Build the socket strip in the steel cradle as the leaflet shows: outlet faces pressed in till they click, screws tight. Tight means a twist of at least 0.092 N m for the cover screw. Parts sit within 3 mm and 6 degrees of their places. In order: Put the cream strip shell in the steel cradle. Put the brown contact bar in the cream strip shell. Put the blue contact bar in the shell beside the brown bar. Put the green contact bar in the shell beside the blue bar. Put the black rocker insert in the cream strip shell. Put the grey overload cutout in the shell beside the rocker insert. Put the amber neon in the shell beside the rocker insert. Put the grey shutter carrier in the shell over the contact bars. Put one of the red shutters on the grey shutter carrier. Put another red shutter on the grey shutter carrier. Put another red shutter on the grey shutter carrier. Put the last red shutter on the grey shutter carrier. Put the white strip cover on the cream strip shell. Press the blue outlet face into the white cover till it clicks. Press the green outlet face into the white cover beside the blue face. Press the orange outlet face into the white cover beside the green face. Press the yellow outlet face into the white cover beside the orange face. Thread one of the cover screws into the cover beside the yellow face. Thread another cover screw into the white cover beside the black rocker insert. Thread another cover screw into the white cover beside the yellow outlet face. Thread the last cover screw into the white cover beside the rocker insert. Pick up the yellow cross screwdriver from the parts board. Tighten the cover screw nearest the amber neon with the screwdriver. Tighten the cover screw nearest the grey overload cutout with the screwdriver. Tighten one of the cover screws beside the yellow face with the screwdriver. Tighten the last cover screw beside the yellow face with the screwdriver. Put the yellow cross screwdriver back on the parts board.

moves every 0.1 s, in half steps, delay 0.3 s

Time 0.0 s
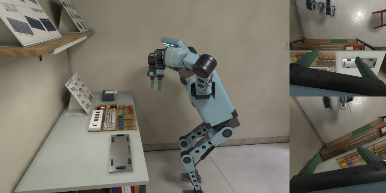C521 R522624648499600500490500401110e543580722 L530599557500600500490500401110e581549499

hold
R500496500e497506500 L500496500
R500484500e493512497 L500484500e507480503
R500470500e491506495 L502470501e511464506
R502456501e495496493 L503456500e512454507
R500446500500500503500e496486492 L501446498500500503500e512450507
R500450500e499478492 L500450500e511450506
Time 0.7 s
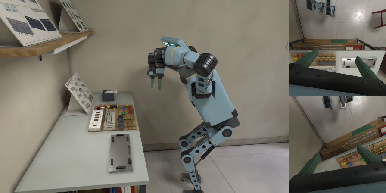C521 R522620647499600500490500401110e542582721 L530595557501600500490500401110e582545500

R500454500e501472493 L500454500e508450506
R500458500e502470494 L500458500e508452506
R500460500e504470495 L500458500e506454505
R500460500e507470495 L503460500e506454505
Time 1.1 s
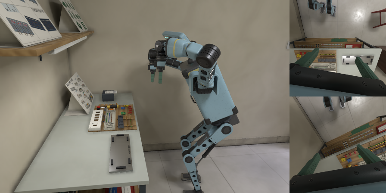C521 R522608647498600500490500401110e541577719 L530584557499600500490500401110e585534502

R500458500e507468495 L503460500e509452505
R502460501e507468495 L500460500e506452505
R500464500e509470495 L498462499e506452505
R500466500e511472493 L497466500e505452507
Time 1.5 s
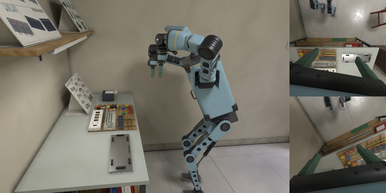C521 R522599647498600500490500401110e543570718 L531574557499600500490500401110e587523503

R500476500e512476494 L497474500e501454506
R499492502500500497500e511488496 L497490500498500499500e496464505
R497504500e504502498 L497502500500500497500
Re498508499
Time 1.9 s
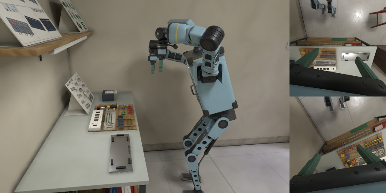C521 R522591648498600500490500401110e545564717 L530567557500600500490500401110e588512504

hold
hold
hold
B501501501
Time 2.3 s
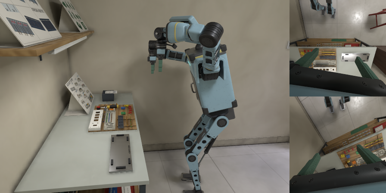C521 R521592648500600500490499401110e545564717 L530567557501600500490500401110e586511504

B503504505
L498500499 B506508510
B510512516
B514516522
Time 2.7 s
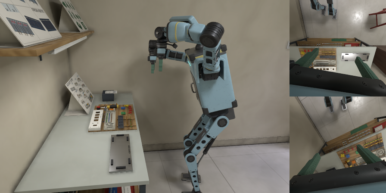C521 R521592647499600499490499400110e544564716 L530567556501600500490500400110e587511503

B517521527
B520525531
B522528536
B524530540
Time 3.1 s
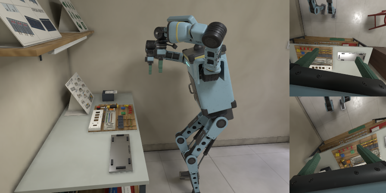C521 R513592633499600499497499400110e532564704 L528567543501600500497500400110e588511495

B526533543
B528535545
B529536547
B530538548
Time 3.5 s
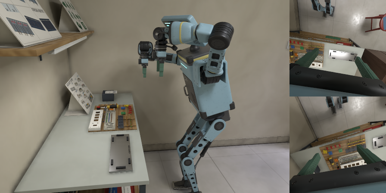C521 R501592607499600499509499400110e511564679 L526567519501600500509500400110e592511478

B530539549
B530538549
B529537549
B528536547
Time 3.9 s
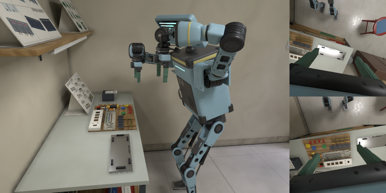C521 R489592572500600499524499403110e489564646 L527567490501600500524500403110e599511459

B527535545
B526533542
B524530539
B522527535
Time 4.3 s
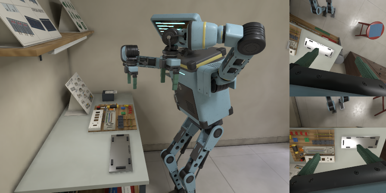C521 R484592538500600499538500407110e472564610 L534567461501600500538500407110e609511442

B519523531
B516520526
B513516521
B510511515
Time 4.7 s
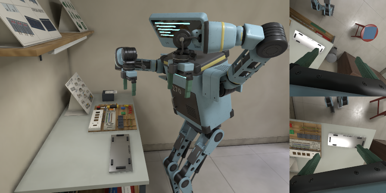C521 R483592510500600499548500412110e464564581 L541567440501600501548500412110e618511429

B506507509
B503503504
hold
hold
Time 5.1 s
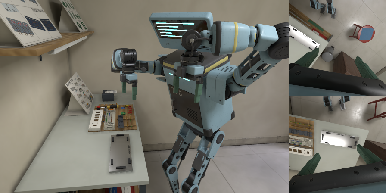C521 R484592498500600499552500415110e461564568 L545567431501600501552500415110e622511424

hold
hold
hold
R493512512500510500478e497494520 L501502498500504500500
